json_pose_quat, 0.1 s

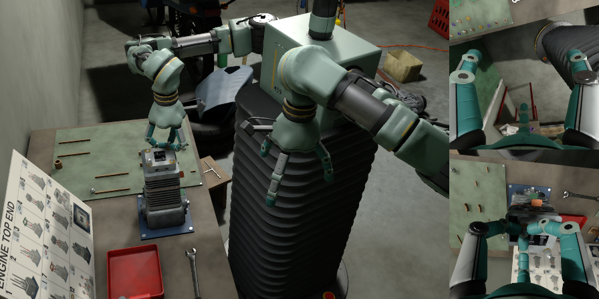R 436 -67 234, 0 0 -100, 68 73 0, 12, tips 0 -14 132, 12 7 132, -13 6 132. L 339 302 386, 0 0 -100, 0 -100 0, 142, tips 0 82 147, 71 -41 147, -71 -41 147. Base. Camera 790 778 971, -41 -66 -63, -86 51 3
{"right": {"position": [0.436, -0.067, 0.234], "rotation": [0.000, -0.368, -0.930, 0.002], "gripper": 0.012, "thumb": [0.000, -0.014, 0.132], "index": [0.012, 0.007, 0.132], "middle": [-0.013, 0.006, 0.132]}, "left": {"position": [0.339, 0.302, 0.386], "rotation": [0.001, 1.000, 0.001, -0.001], "gripper": 0.142, "thumb": [0.000, 0.082, 0.147], "index": [0.071, -0.041, 0.147], "middle": [-0.071, -0.041, 0.147]}, "base": [0.000, 0.000, 0.000]}

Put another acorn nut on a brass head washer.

{"right": {"position": [0.437, -0.067, 0.238], "rotation": [0.000, -0.107, -0.994, 0.003], "gripper": 0.016, "thumb": [0.000, -0.016, 0.131], "index": [0.013, 0.007, 0.131], "middle": [-0.014, 0.007, 0.132]}, "left": {"position": [0.338, 0.302, 0.386]}}
